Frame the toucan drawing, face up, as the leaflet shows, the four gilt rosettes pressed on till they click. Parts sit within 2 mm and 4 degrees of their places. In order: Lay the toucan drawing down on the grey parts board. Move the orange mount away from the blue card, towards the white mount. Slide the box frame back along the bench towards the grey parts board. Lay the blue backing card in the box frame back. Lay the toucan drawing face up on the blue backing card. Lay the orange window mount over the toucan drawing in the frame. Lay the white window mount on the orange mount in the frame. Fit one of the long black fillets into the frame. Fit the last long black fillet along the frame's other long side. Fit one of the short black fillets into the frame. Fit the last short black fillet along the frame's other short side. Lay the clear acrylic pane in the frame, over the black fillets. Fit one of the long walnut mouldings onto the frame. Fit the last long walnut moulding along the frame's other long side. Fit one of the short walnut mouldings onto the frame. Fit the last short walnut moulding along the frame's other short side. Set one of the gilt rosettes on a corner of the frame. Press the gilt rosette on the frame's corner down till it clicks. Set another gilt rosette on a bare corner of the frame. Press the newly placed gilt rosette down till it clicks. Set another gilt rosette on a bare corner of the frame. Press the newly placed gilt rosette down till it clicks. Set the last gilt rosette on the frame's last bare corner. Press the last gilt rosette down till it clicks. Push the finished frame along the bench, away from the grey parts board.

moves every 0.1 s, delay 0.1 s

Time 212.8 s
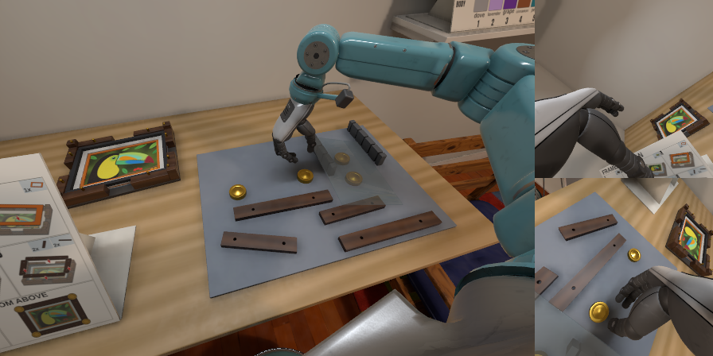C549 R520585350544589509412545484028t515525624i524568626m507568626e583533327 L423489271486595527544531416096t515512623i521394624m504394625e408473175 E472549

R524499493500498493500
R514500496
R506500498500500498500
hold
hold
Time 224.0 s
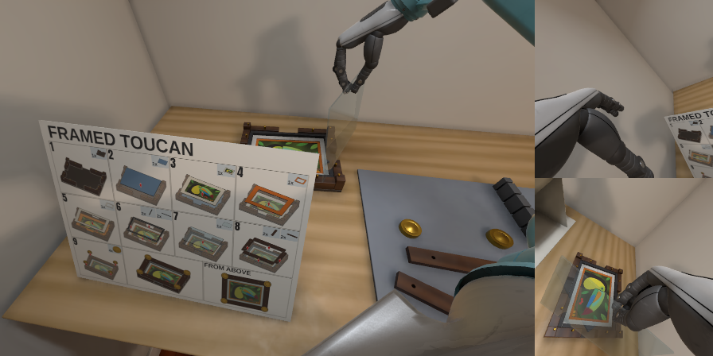C549 R537549361507600494420510559000t515539624i524552625m506552625e605529312 L423489271485595527544531416096t515512623i521394624m504394625e408473175 E472549

R476502504501519500500
R476501503500519501500e486494512
R477502503500519501500e486492511
R477502503500519500500e483494513
R477502503500519500500
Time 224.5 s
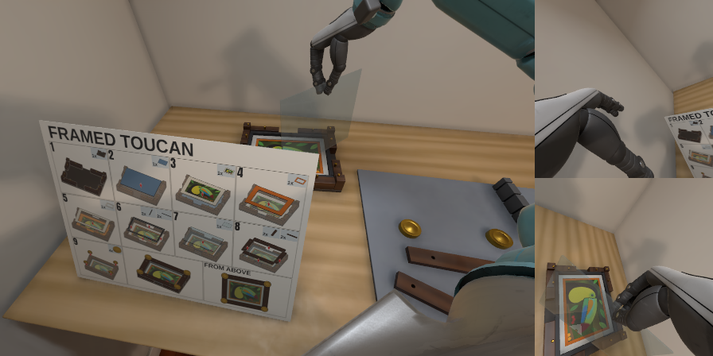C549 R526551363505600492443509581000t515539624i524551625m506552625e599527317 L423489271485595527544531416096t515512623i521394624m504394625e408473175 E472549

R477502503501519500500
R477502503501519500500
R479502503500517501500
R482502503500514501500
R488501502500510500500
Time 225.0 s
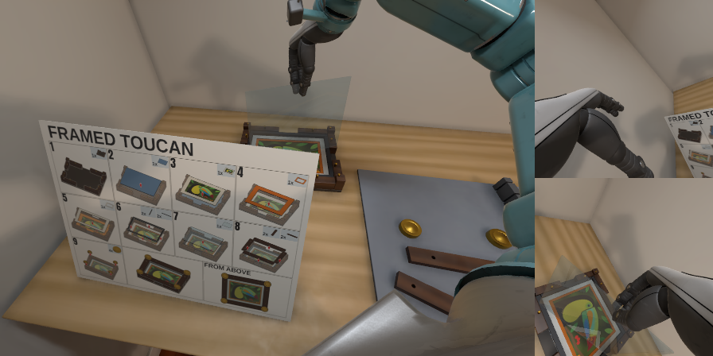C549 R514552364501600491472509596000t515539624i524551625m506552625e588524324 L423489271485595527544531416096t515512623i521394624m504394625e408473175 E472549

R493500501500506500500
R497499500500503500500
R499500500
hold
hold
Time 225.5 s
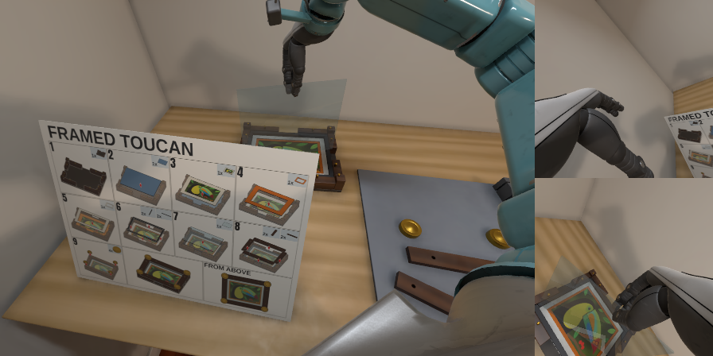C549 R511552365501600491480509598000t515539624i524551625m506552625e583524326 L423489271485595527544531416096t515512623i521394624m504394625e408473175 E472549

hold
hold
hold
R501499499
hold
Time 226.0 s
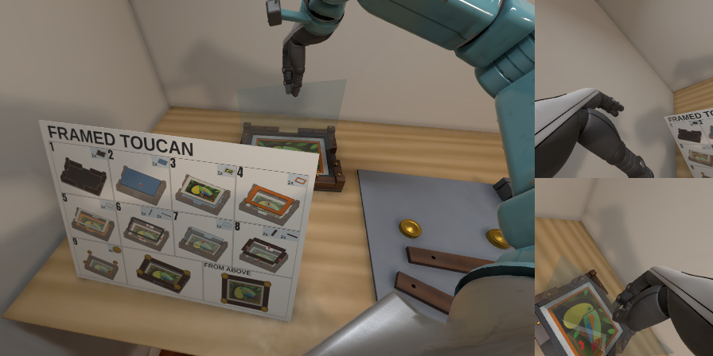C549 R511552365501600491480509598000t515539624i524551625m506552625e583524326 L423489271485595527544531416096t515512623i521394624m504394625e408473175 E472549

hold
hold
R500508499500501500500
R500515497
R499517496500501499500
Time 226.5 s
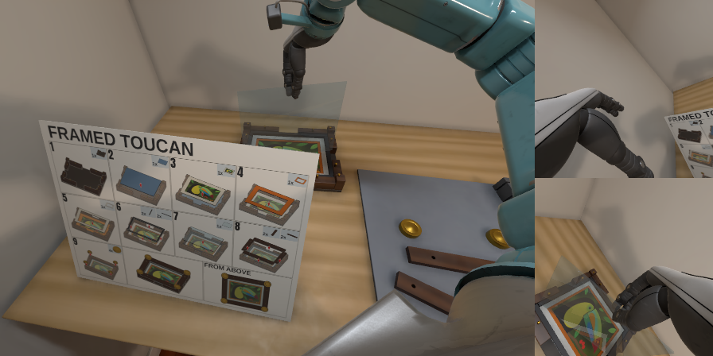C549 R511555364501600491481509598000t515539624i524551625m506552625e584525326 L423489271485595527544531416096t515512623i521394624m504394625e408473175 E472549

R499513496500502499500
R498507493500504500500
R498503488500507500500
R499500485500510500500
R500499484500512500500
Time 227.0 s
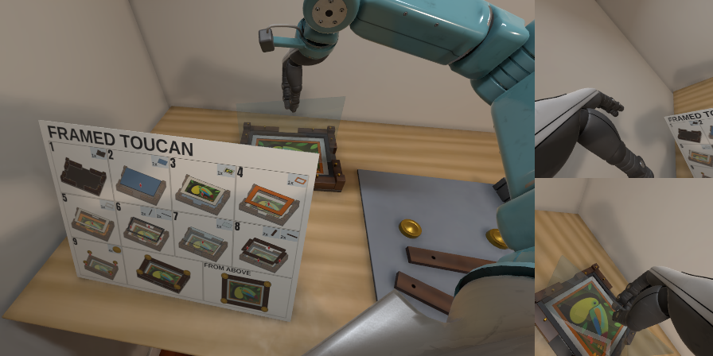C549 R510559360501600491488509599000t515539624i524551625m506552625e584526326 L423489271485595527544531416096t515512623i521394624m504394625e408473175 E472549

R501499484500511500500e496494501
R501499485500509500500
R501499488500507500500
R500500491500506500500
R500500494500504500500
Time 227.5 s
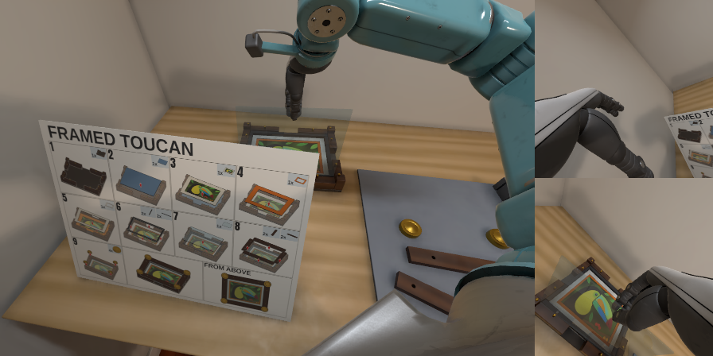C549 R511559353499600492506508600000t515539624i524551625m506552625e582524327 L423489271485595527544531416096t515512623i521394624m504394625e408473175 E472549

R500499496499502499500
R500500498499501499500
hold
hold
R500501504498500501500t501513495i498492497m500493496
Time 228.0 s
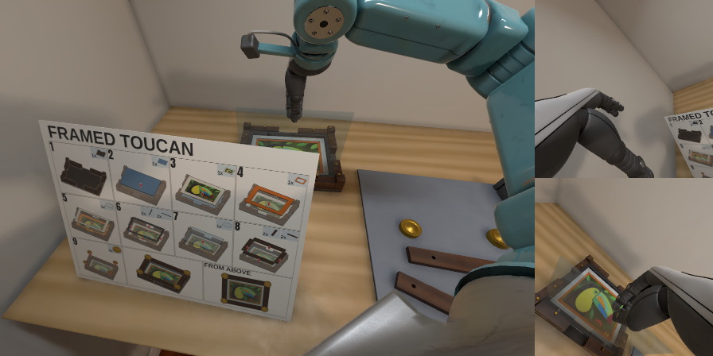C549 R511559351499600491509509599000t514539624i524551625m506552625e581524327 L423489271485595527544531416096t515512623i521394624m504394625e408473175 E472549

R501502510496500501500t500505499i499497499m500498499
R502504519494500501500t500499500i500501500m500501500
R502507527492500500500t500499500i500502500
R502512534491499500500t500499500i500503500m500502500
R503517538491499501500t500498500i500503500m500502500
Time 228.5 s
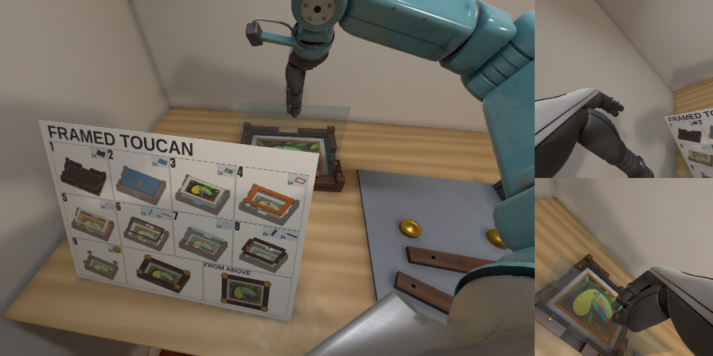C549 R511561360499598481509519598001t514537624i524553625m506553625e580525328 L423489271485595527544531416096t515512623i521394624m504394625e408473175 E472549

R504524540492500501500t500494500i500507500m500507500
R503530539492500501500t501489500i500512500m500514500
R503537534492500501500t501487500i500515500m500515500e484511506
R503541528492500501500t501491500e483512506
R502541522492500501500i500508500
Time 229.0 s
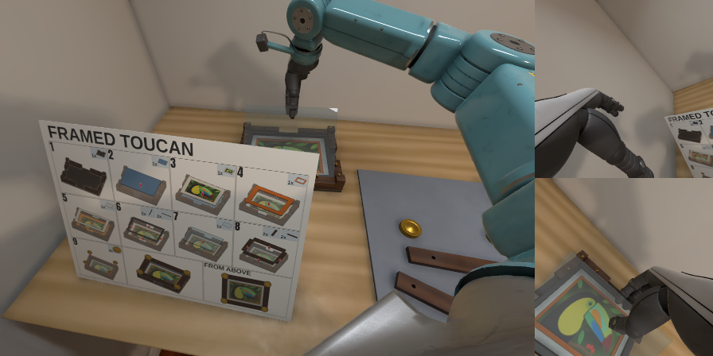C549 R513576379497594465508535593027t515526624i524567626m506568625e573531331 L423489271485595527544531416096t515512623i521394624m504394625e408473175 E472549

R501539516492500501500t500499500
R501533511494500501500
R501526506496500500500
R500519503498500500500i500499499
R500513502i500498499
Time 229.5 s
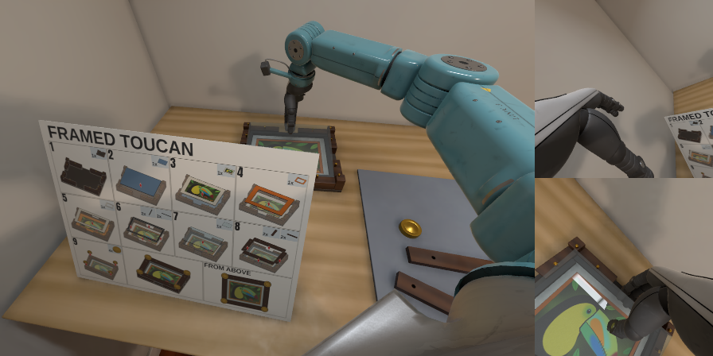C549 R514594385496588453507547588034t515523624i524574625m506571625e564539333 L423489271485595527544531416096t515512623i521394624m504394625e408473175 E472549

R500507504501500500500
R501501507502500500500i500498500
R501499509503500500500i500498500
R500499509503500500500i500497500
R500499509503500500500
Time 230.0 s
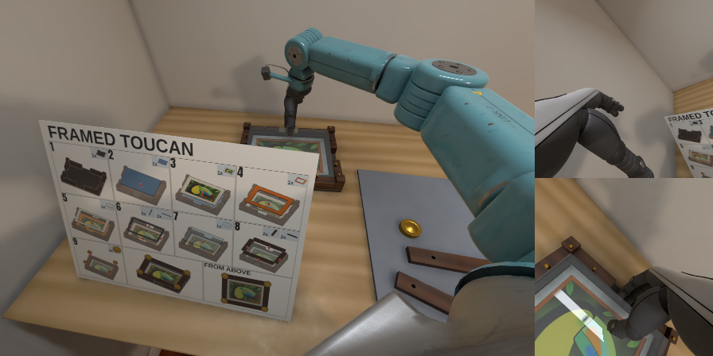C549 R514596389496590456507544589033t515523624i524571625m506571625e562539333 L423489271485595527544531416096t515512623i521394624m504394625e408473175 E472549

R500497508m501499500
R501493507502500500500
R500488505503500499500i500501501
R501482501503500499500
R500479497502500500500
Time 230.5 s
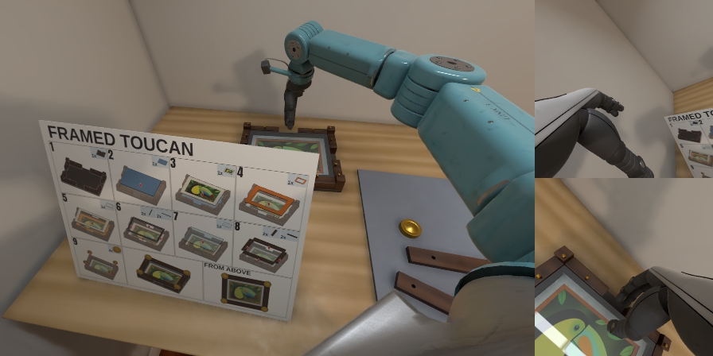C549 R514592392497591460507541591032t515523624i524570625m507570625e561538333 L423489271485595527544531416096t515512623i521394624m504394625e408473175 E472549

R500478495502500500500
R499481493e507489499
R499486494501500500500
R500491496
R500496498
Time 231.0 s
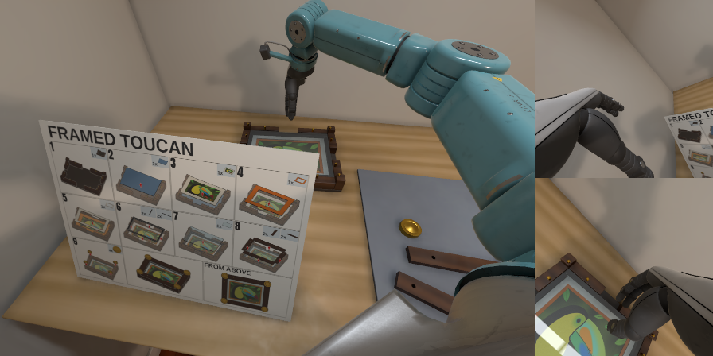C549 R514582389497593462507538592032t515523624i524571626m507570625e565533333 L423489271485595527544531416096t515512623i521394624m504394625e408473175 E472549

hold
hold
B499500499
B492500492
B481500480
B467501466
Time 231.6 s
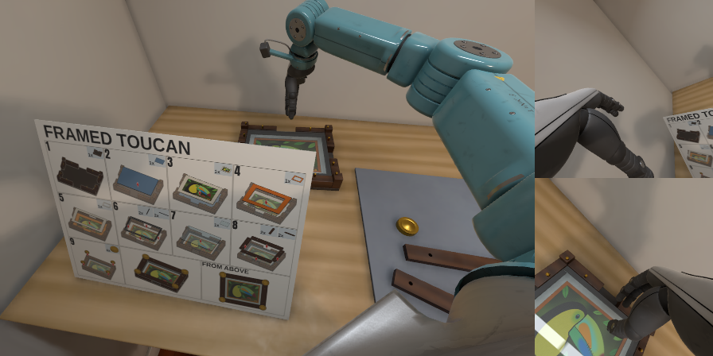C549 R514582389497592462507538592032t515523624i524571626m507570625e566533332 L423489271486595527544530416096t515512623i521394624m504394625e409473175 E472549

R502498498 B455503454
B446504444
B441504438
B439504435
B439504436
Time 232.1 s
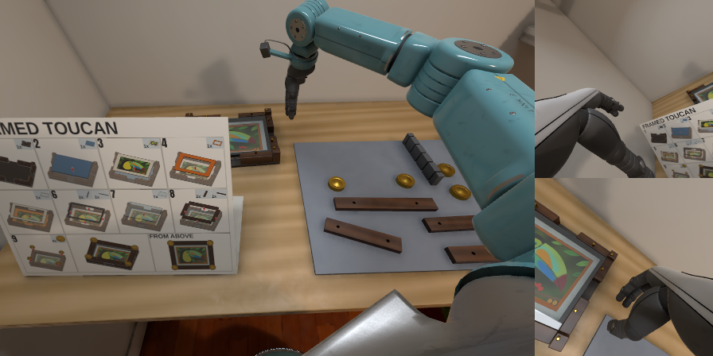C549 R514582389497593462507538592032t515523624i524571626m507570625e565533332 L423489271485595527544531416096t515512623i521394624m504394625e408473175 E472549

B443504441
B451504448
B461503458
B473501471
B486500485
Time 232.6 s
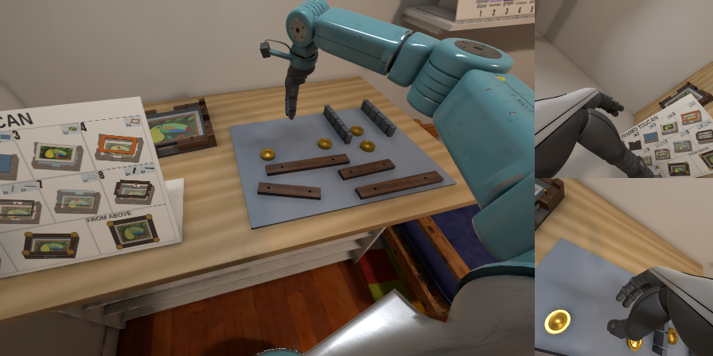C549 R514582389497593462507538592032t515523624i524571626m507570625e565533333 L423489271485595527544531416096t515512623i521394624m504394625e408473176 E472549

hold
hold
hold
hold
hold
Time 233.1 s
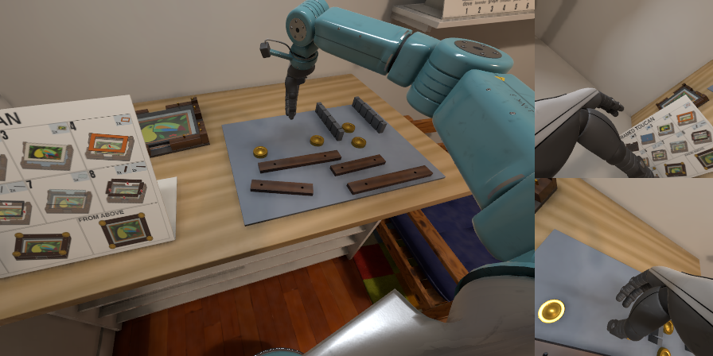C549 R514582389497593462507538592032t515523624i524571626m507570625e565533333 L423489271485595527544531416096t515512623i521394624m504394625e408473175 E472549

hold
R501500500
R507501495501499500500t500495500i500505500m500505500
R514503490503498500500
R526507483504496501500
R536509477506494501500
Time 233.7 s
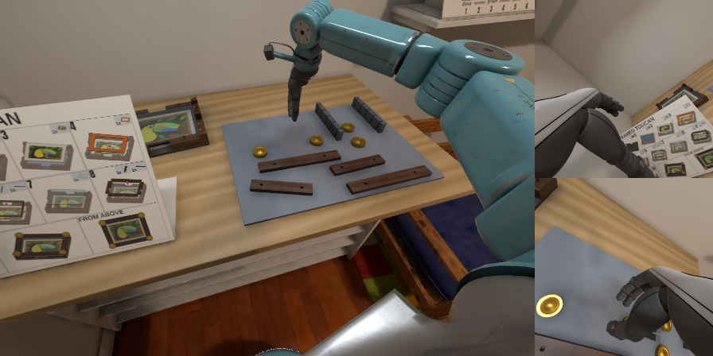C549 R518583386498594465505535593040t515519624i524575626m507574625e575534330 L423489271485595527544531416096t515512623i521394624m504394625e408473175 E472549

R541510473507494501500
R542510472507494501500
R542511472506493501500
R542511472506493500500
R542510472506494500500
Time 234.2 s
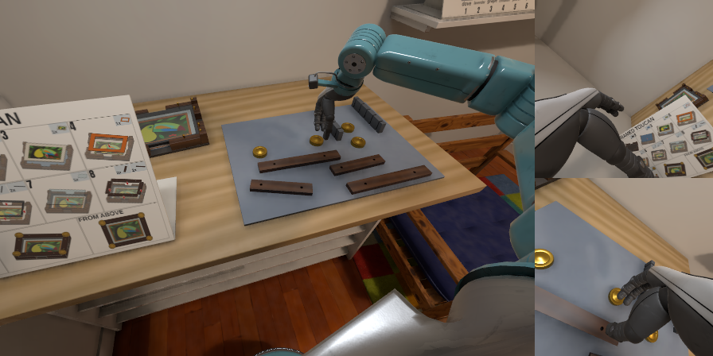C549 R540588372500597477493523597042t515518624i524576626m507575625e603536314 L423489271486595527544531416096t515512623i521394624m504394625e408473175 E472549

R542510472507494501500
R542511472507493501500
R542511472506493501500
R542511472506494501500e526491448
R541510473507494501500e522492445
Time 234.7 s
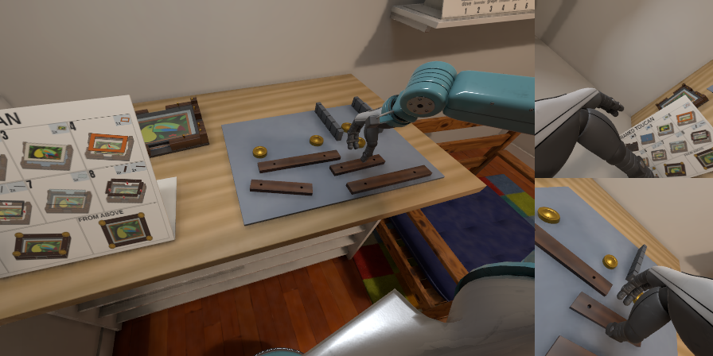C549 R562594358501600490481510598042t515518624i524576626m507575625e622532287 L423489271486595527544531416096t515512623i521394624m504394625e408473175 E472549

R536509476506494501500e515491452
R531508480504495500500e510492460
R521506486503497500500
R513503492
R506502496501499500500
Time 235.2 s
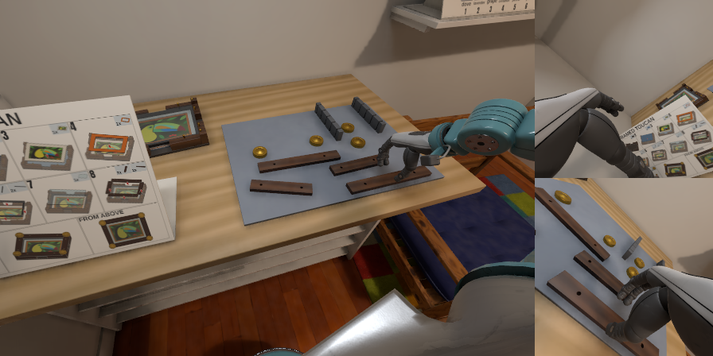C549 R577598349500600499473501596042t515518624i524576626m507575625e626529270 L423489271485595527544531416096t515512623i521394624m504394625e408473175 E472549

hold
hold
hold
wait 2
R499500501
R499500502
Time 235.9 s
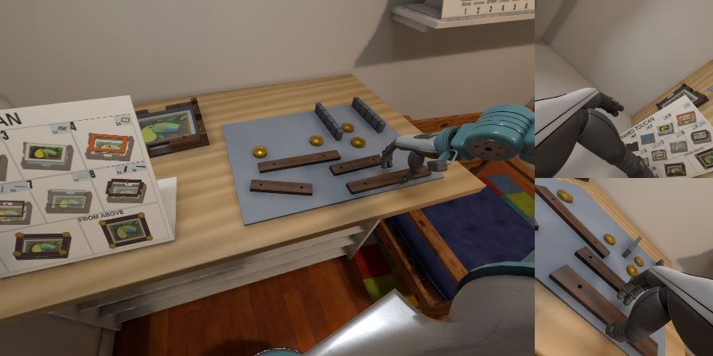C549 R578599348500600500473500596042t515518624i524576626m507575625e627529268 L423489271485595527544531416096t515512623i521394624m504394625e408473175 E472549

hold
hold
hold
R500506499
R500511498
R501514499
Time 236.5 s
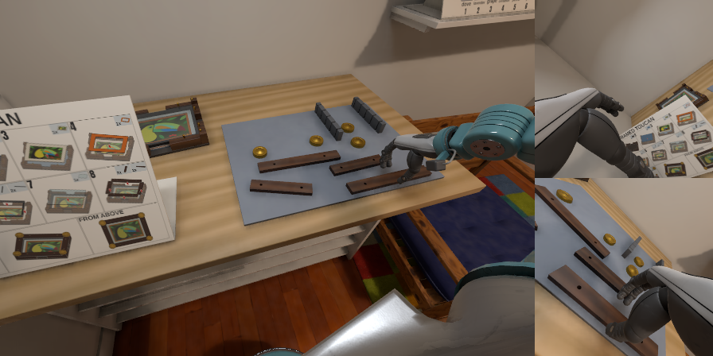C549 R578600348500600500473500596042t515518624i524576626m507575625e627529269 L423489271485595527544531416096t515512623i521394624m504394625e408473175 E472549

R501513499
R500508499
hold
hold
hold
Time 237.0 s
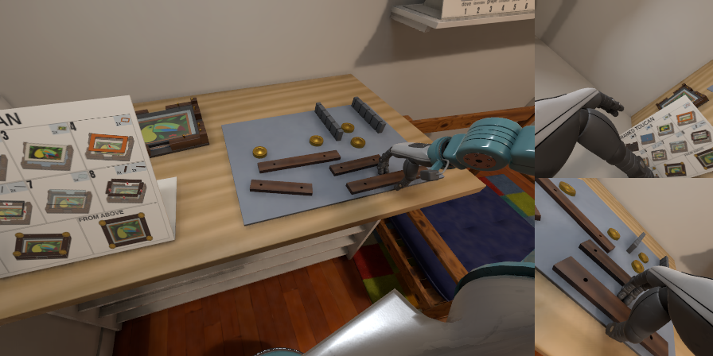C549 R579604347500600500473500596042t515518624i524576626m507575625e627529270 L423489271485595527544531416096t515512623i521394624m504394625e408473175 E472549

Rt500504500i500496500m500497500
Rt500507500i500493500m500495500
hold
Rt500505500i500493500m500495500
Rt500504500i500493500m500495500
Rt500499500i500498499m500495500
